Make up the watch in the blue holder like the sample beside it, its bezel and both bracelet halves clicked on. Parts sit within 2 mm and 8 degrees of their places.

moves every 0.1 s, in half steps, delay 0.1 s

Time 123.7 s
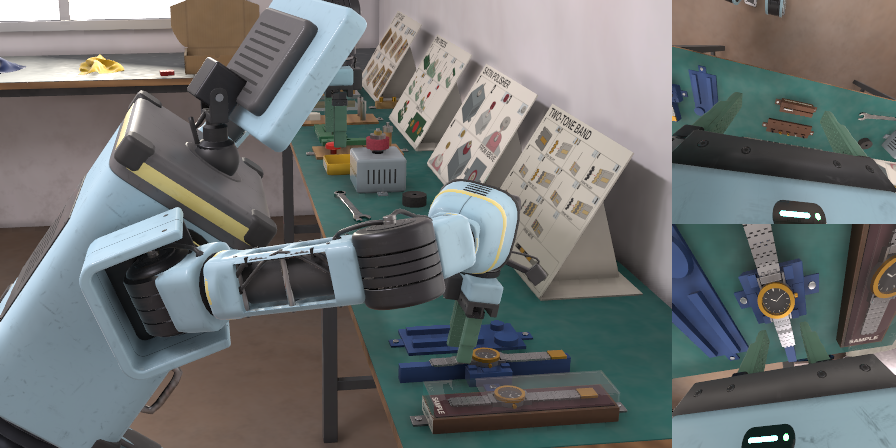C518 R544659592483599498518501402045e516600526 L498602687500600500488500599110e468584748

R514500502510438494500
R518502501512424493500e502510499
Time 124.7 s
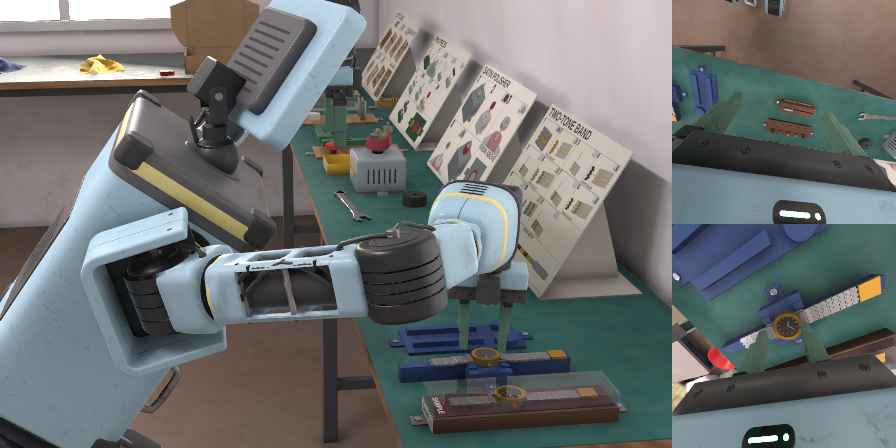C518 R553659593498600500600502495045e517605525 L498602687500600500488500599110e468584748

R504500501501480498500
hold
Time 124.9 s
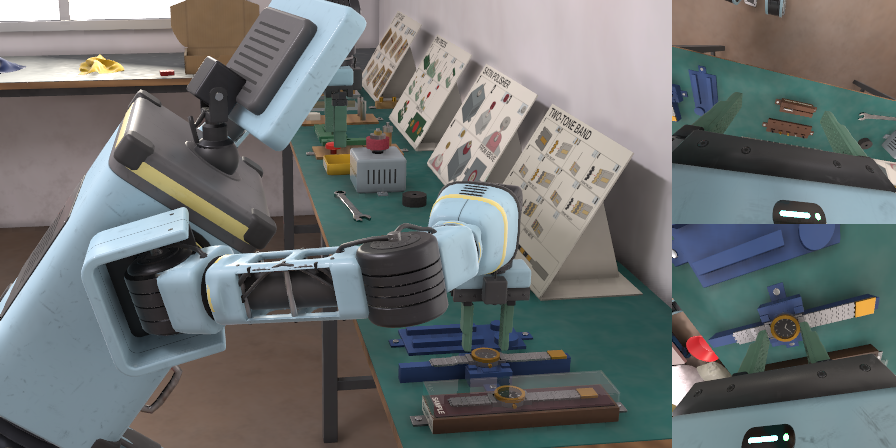C518 R554659593500600500599500510045e517605525 L498602687500600500488500599110e468584748

R500500500
hold
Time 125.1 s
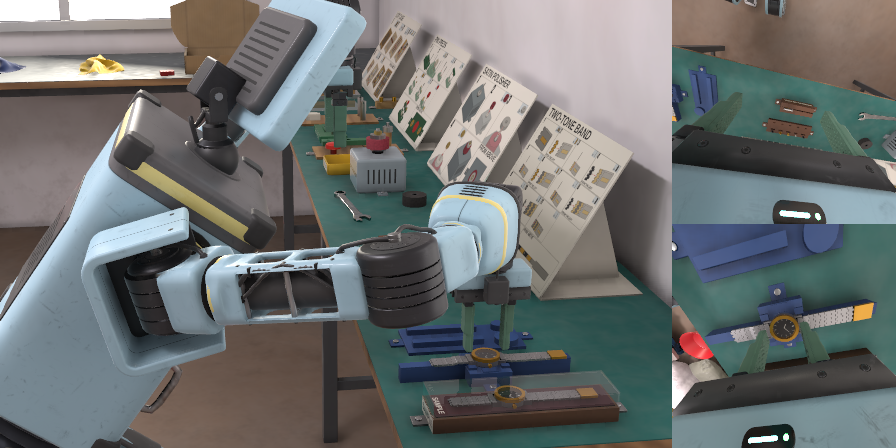C518 R554659593500600500599500513045e517605526 L498602687500600500488500599110e468584748

hold
R500506500500504500500
R502512501
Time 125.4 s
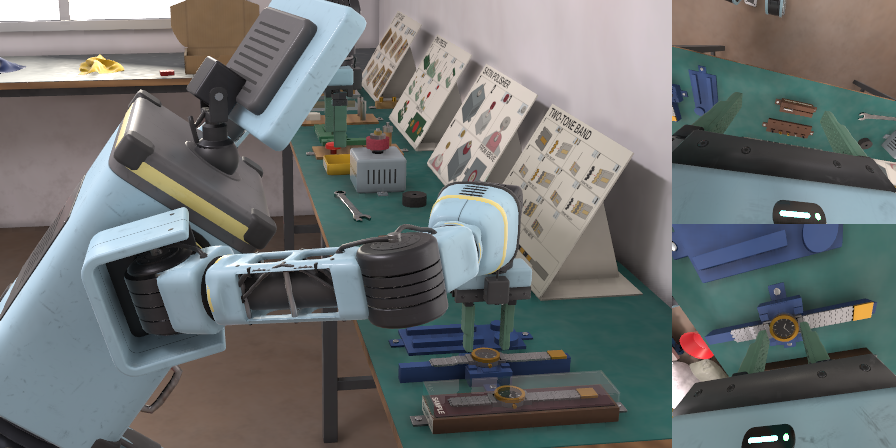C518 R554659593500600500599500513045e517605525 L498602687500600500488500599110e468584748

R502516501501502498500
R500518500
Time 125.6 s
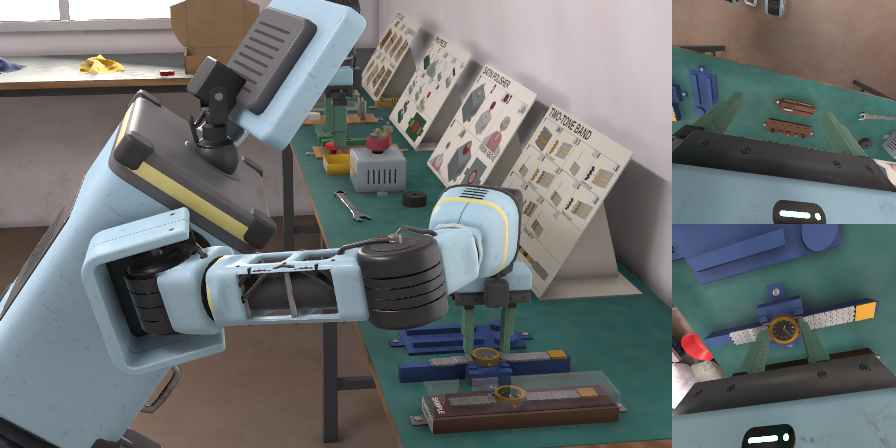C518 R555661593500600500599500511045e517606526 L498602687500600500488500599110e468584748

R498520499
R500522500501500498500
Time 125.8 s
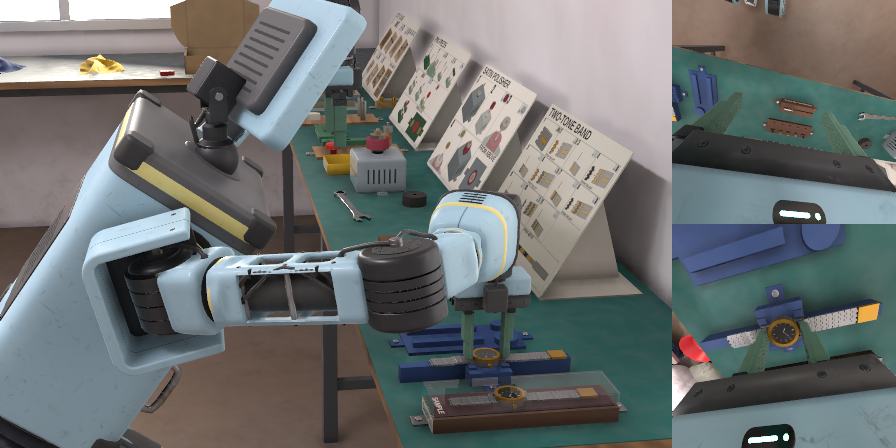C518 R554663593501600500599499511045e517607525 L498602687500600500488500599110e468584748

R500526500
R500534500
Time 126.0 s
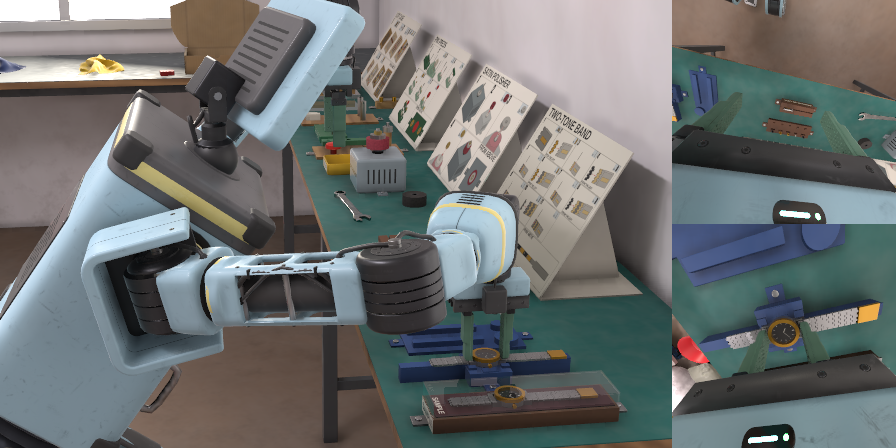C518 R554663593502600501599498511045e517607525 L497601687500600500488500599110e468584748

R500536500
R500538500
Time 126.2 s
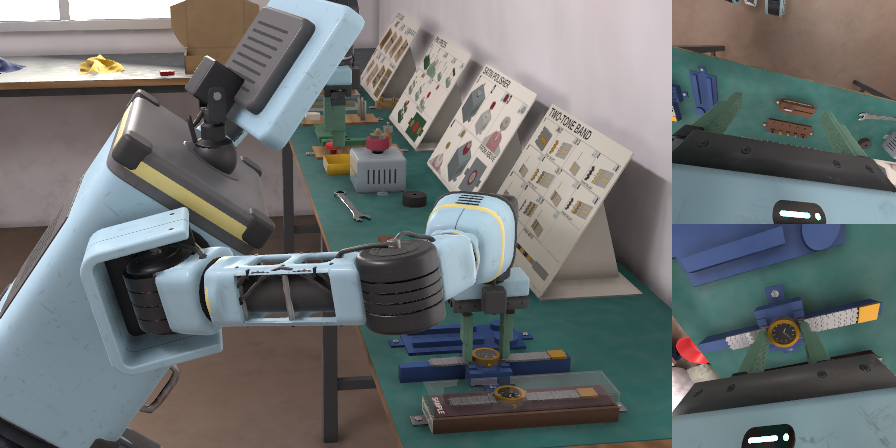C518 R554663593502600501599497511045e517607525 L497601687500600500488500599110e468584748

R500538500498500506500
R500538500499500512500
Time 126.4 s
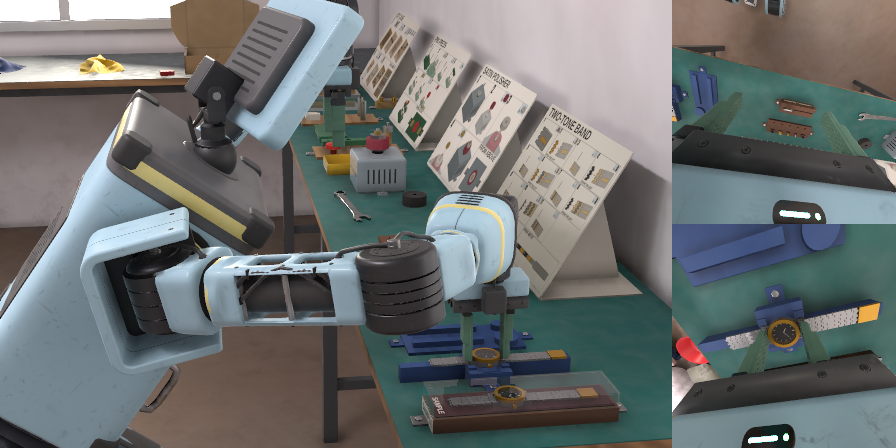C518 R554663593502600501599498511045e517607525 L497602687500600500488500599110e468584748

R500538500499500512500
R498538499499500512500
